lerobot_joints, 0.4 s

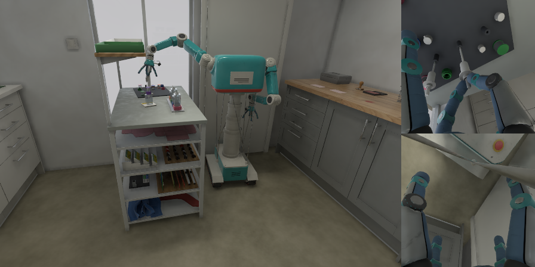R joints -34 7 -26 122 -6 -87 28, 131 -214 579, -1 0 -100, 98 -21 -1, 126, tips 0 -73 123, 72 0 123, 0 72 123, -72 0 123. L joints 119 59 106 89 56 59 95, 112 769 1011, -14 21 -97, -85 -53 1, 2, tips 0 7 122, 85 0 117, 0 -8 122, -83 0 118. Torso joints 390. Base. Camera -1876 575 1356, 90 -13 -42, -13 -99 2
{"right_j1.pos": -33.7, "right_j2.pos": 7.1, "right_j3.pos": -25.8, "right_j4.pos": 121.6, "right_j5.pos": -6.2, "right_j6.pos": -86.5, "right_j7.pos": 28.3, "right_grip.pos": 100, "right_thumb_x.pos": 0.0, "right_thumb_y.pos": -72.6, "right_thumb_z.pos": 123.2, "right_index_x.pos": 72.4, "right_index_y.pos": 0.0, "right_index_z.pos": 123.3, "right_middle_x.pos": 0.0, "right_middle_y.pos": 72.4, "right_middle_z.pos": 123.3, "right_ring_x.pos": -72.4, "right_ring_y.pos": 0.0, "right_ring_z.pos": 123.3, "left_j1.pos": 118.7, "left_j2.pos": 58.9, "left_j3.pos": 105.8, "left_j4.pos": 89.5, "left_j5.pos": 56.1, "left_j6.pos": 59.1, "left_j7.pos": 95.3, "left_grip.pos": 1, "left_thumb_x.pos": 0.0, "left_thumb_y.pos": 7.3, "left_thumb_z.pos": 122.5, "left_index_x.pos": 85.4, "left_index_y.pos": 0.0, "left_index_z.pos": 117.0, "left_middle_x.pos": 0.0, "left_middle_y.pos": -7.9, "left_middle_z.pos": 122.3, "left_ring_x.pos": -82.7, "left_ring_y.pos": 0.0, "left_ring_z.pos": 118.4, "t1.pos": 390.2, "forward.pos": 0.0, "left.pos": 0.0, "turn_left.pos": 0.0}

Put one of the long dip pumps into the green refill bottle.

{"right_j1.pos": -33.7, "right_j2.pos": 7.1, "right_j3.pos": -25.8, "right_j4.pos": 121.6, "right_j5.pos": -6.2, "right_j6.pos": -86.5, "right_j7.pos": 28.3, "right_grip.pos": 100, "right_thumb_x.pos": 0.0, "right_thumb_y.pos": -72.5, "right_thumb_z.pos": 123.2, "right_index_x.pos": 72.3, "right_index_y.pos": 0.0, "right_index_z.pos": 123.3, "right_middle_x.pos": 0.0, "right_middle_y.pos": 72.3, "right_middle_z.pos": 123.3, "right_ring_x.pos": -72.3, "right_ring_y.pos": 0.0, "right_ring_z.pos": 123.3, "left_j1.pos": 119.5, "left_j2.pos": 58.4, "left_j3.pos": 104.0, "left_j4.pos": 88.8, "left_j5.pos": 55.5, "left_j6.pos": 61.0, "left_j7.pos": 95.6, "left_grip.pos": 0, "left_thumb_x.pos": 0.0, "left_thumb_y.pos": 2.1, "left_thumb_z.pos": 119.5, "left_index_x.pos": 80.4, "left_index_y.pos": 0.0, "left_index_z.pos": 120.0, "left_middle_x.pos": 0.0, "left_middle_y.pos": -0.2, "left_middle_z.pos": 117.6, "left_ring_x.pos": -77.2, "left_ring_y.pos": 0.0, "left_ring_z.pos": 120.9, "t1.pos": 390.2, "forward.pos": 0.0, "left.pos": 0.0, "turn_left.pos": 0.0}
